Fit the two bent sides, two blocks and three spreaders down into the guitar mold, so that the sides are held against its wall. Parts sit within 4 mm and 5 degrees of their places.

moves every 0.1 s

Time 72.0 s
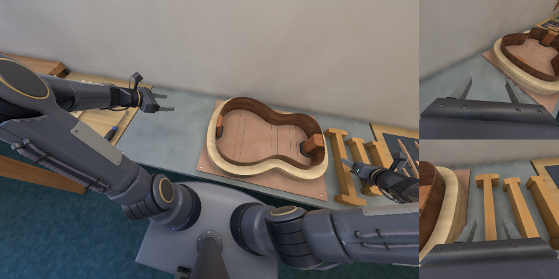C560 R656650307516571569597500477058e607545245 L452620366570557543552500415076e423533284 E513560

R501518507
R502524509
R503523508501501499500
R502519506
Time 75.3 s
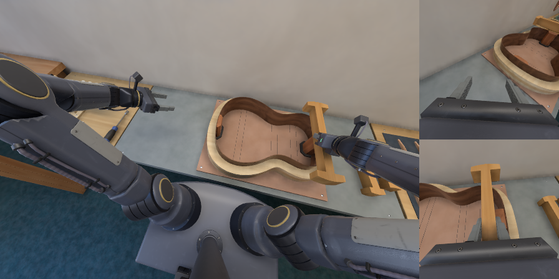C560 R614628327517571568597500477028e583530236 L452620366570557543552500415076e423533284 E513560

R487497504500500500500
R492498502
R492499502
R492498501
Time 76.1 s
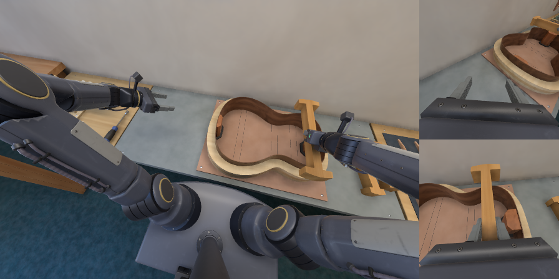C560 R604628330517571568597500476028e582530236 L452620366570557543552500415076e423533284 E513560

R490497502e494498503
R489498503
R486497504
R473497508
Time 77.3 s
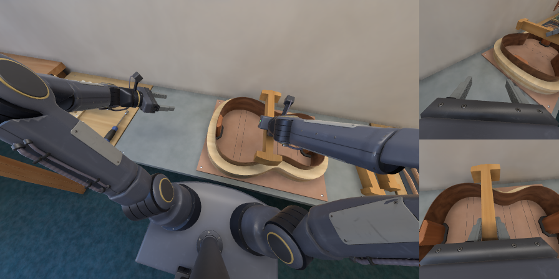C560 R563625343517572567597499476028e571527253 L452620366570557543552500415076e423533284 E513560

R449498516
R455501514500499500500
R465504510
R480509506
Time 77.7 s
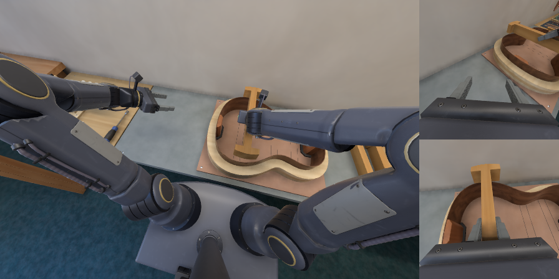C560 R543625350516573566597500477028e561528263 L452620366570557543552500415076e424533284 E513560

R492513502
R500510499
hold
hold
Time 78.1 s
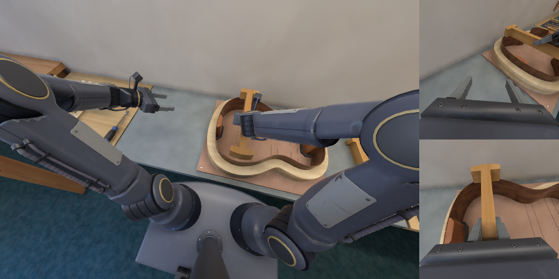C560 R540630351516573567597500477028e558529267 L452620366570557543552500415076e424533284 E513560

hold
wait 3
R502498499
hold
hold
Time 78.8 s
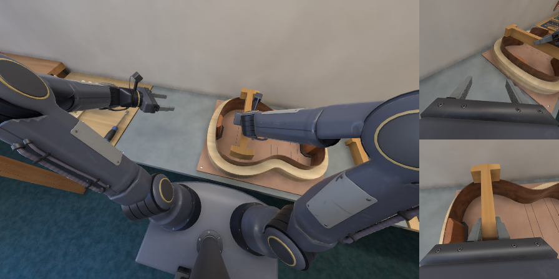C560 R540630351516573567597500477028e558529267 L452620366570557543552500415076e424533284 E513560

hold
R500503498500501500500
R500508497
R500511498e491503507
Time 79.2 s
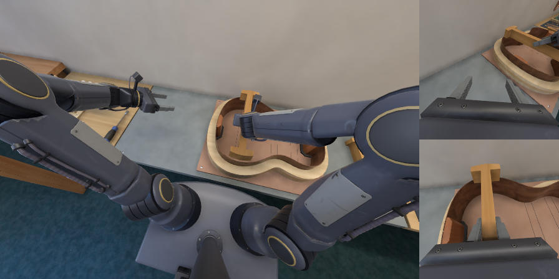C560 R540632351516573566597500476028e557529268 L452620366570557543552500415076e424533284 E513560

R501509499e491503507
R500506500
R501502501
R501500501
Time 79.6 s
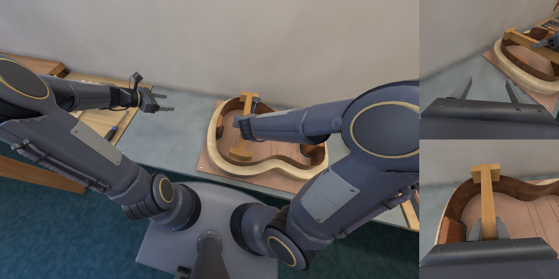C560 R540635352516573566597500476028e554530271 L452620366570557543552500415076e424533284 E513560

R502500501
R501501500501500500500
R501503499502500500500
R500504499502500500500
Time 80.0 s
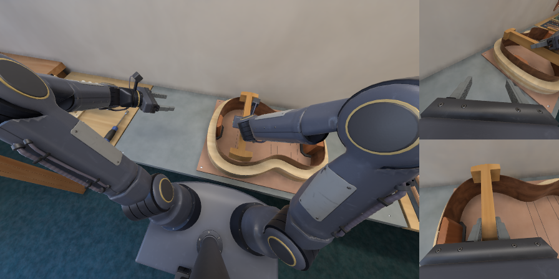C560 R540636352516572568597500476028e554531272 L452620366570557543552500415076e424533284 E513560

R500505499502500500500
R501507498
R501509497501500500500
R500506498
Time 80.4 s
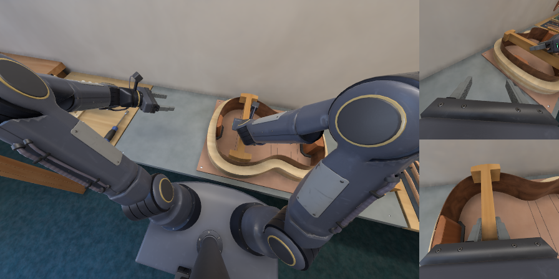C560 R540639352516571569597500476028e553532275 L452620366570557543552500415076e424533284 E513560

R500502498
hold
hold
R500508498
R500519498500499499500
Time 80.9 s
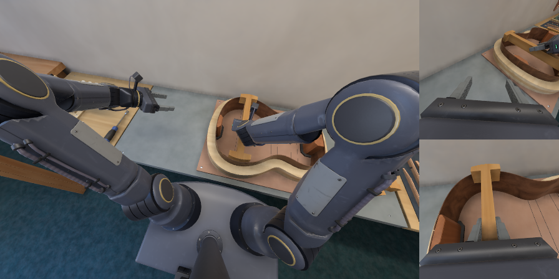C560 R540641352517570569597500476028e552533277 L452620366570557543552500415076e424533284 E513560

R501529498
R501532499
R501531498
R501527498
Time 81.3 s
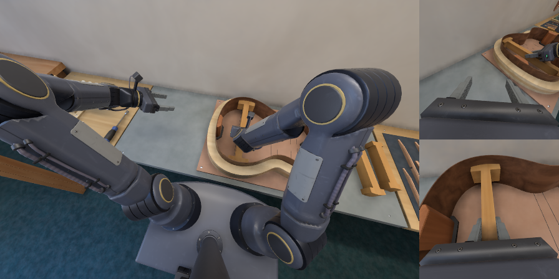C560 R540654352517570569597499477028e550540289 L452620366570557543552500415076e424533284 E513560

R501519498
R500513498
hold
R501501499
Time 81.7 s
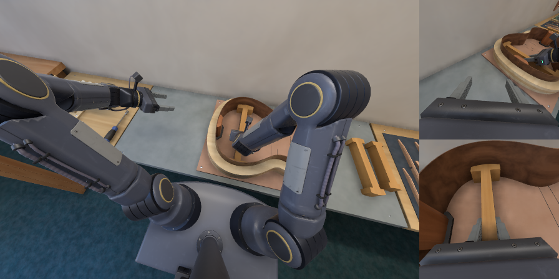C560 R540660351516570569597500477028e550544295 L452620366570557543552500415076e424533284 E513560

hold
hold
R501499499500500500500
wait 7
R500499499500500500530
hold
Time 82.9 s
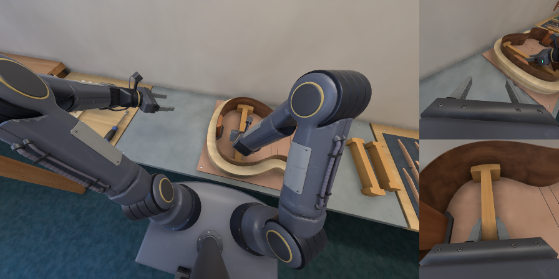C560 R540660351516570569597500477028e550545295 L452620366570557543552500415076e424533284 E513560

hold
hold
hold
hold
hold
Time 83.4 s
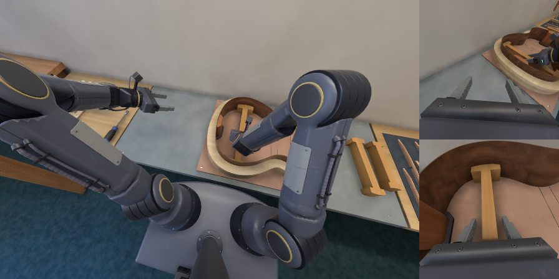C560 R540660352516570569597500477058e550544295 L452620366570557543552500415076e424533284 E513560

R501492499
R501480499
R502465498
R502453498
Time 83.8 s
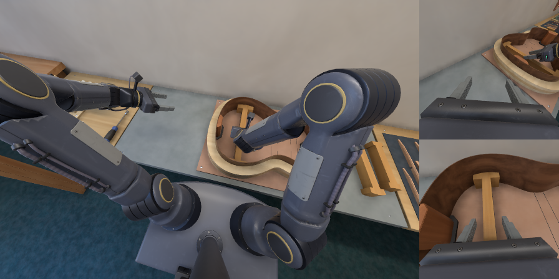C560 R540650351516570569597500477058e551539288 L452620366570557543552500415076e424533284 E513560

R510449494499498500500
R522454488498495500500
R536467481497492500500
R545481478497490501500
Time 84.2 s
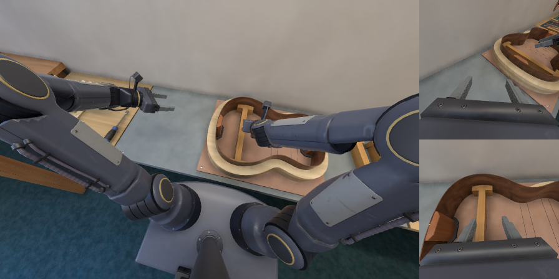C560 R550634346510573568599499485058e562529266 L452620366570557543552500415076e424533284 E513560

R549493475496489500500
R550498475496489500500
R551499475496490500500
R549501476496491500500
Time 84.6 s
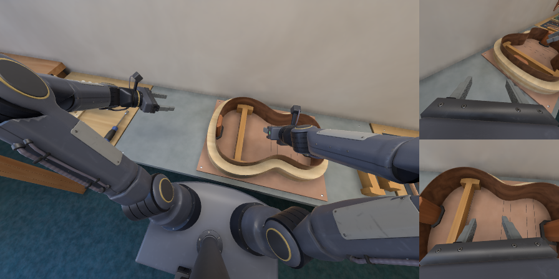C560 R571633337500576565600500500058e575528250 L452620366570557543552500415076e423533284 E513560

R549501477496492500500
R550501478495493500500
R553500478495494500500
R554501477495495499500
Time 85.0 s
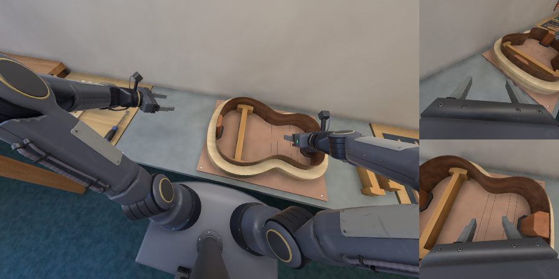C560 R592633328494580560599500510058e577528244 L452620366570557543552500415076e424533284 E513560

R554501478496497499500
R553501480496498499500
R554500482495499500500
R554500483495500500500
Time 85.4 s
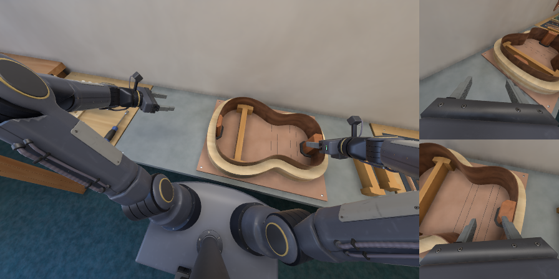C560 R610633321493583555599500513058e579529248 L452620366570557543552500415076e423533285 E513560

R556500483495502499500
R556501484496504499500
R557500485496505499500
R556500487496506499500
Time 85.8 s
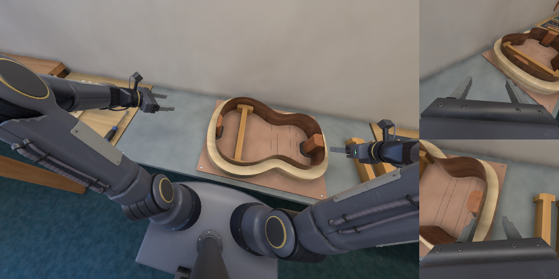C560 R636634315496587549600500508058e583532259 L452620366570557543552500415076e423533284 E513560

R557500487495507499500
R557501487495508500500
R556500488495508500500
R558501489495510500500
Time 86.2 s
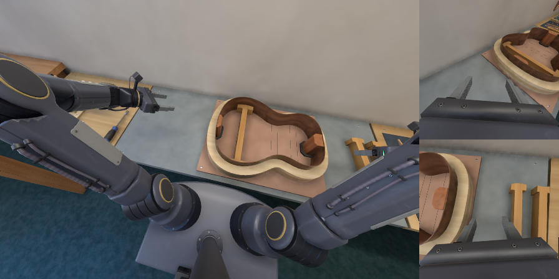C560 R657634310500590544600501499058e591541271 L452620366570557543552500415076e423533284 E513560

R556505490496510500500
R553512490496510500500e530535521
R544521491497508499500
R526530495498505499500
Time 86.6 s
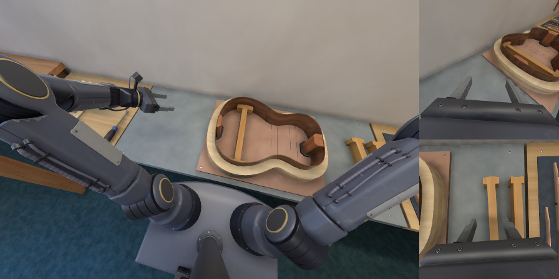C560 R678639307505592538599501486058e603554279 L452620366570557543552500415076e423533284 E513560

R511532497
R502528499
R500518499
R499508500
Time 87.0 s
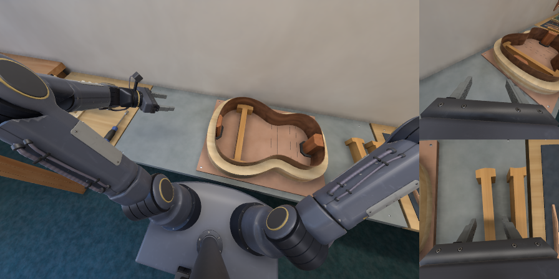C560 R681651306506593537599500484058e608561281 L452620366570557543552500415076e423533284 E513560

hold
hold
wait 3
R498499499
hold
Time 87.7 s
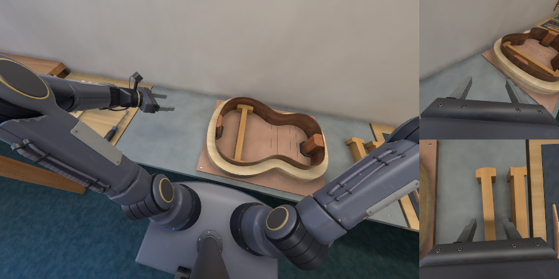C560 R681651306506593537599500484058e608561281 L452620366570557543552500415076e423533284 E513560

hold
hold
R499507502
R500515504500501500500
R500520505
